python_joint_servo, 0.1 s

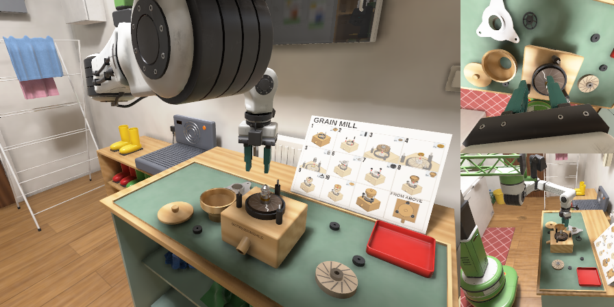R joints -81 81 97 117 -78 -87 123, 695 138 211, 1 0 -100, 35 -94 0, 40. Torso joints 427. Camera 149 -194 516, 73 57 -38, 61 -79 -3
arm.servo_j([-1.418, 1.419, 1.691, 2.045, -1.365, -1.512, 2.147])
arm.gripper.move(0.040)
torso.move(0.427)

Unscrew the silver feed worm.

arm.servo_j([-1.399, 1.416, 1.688, 2.141, -1.360, -1.538, 2.405])
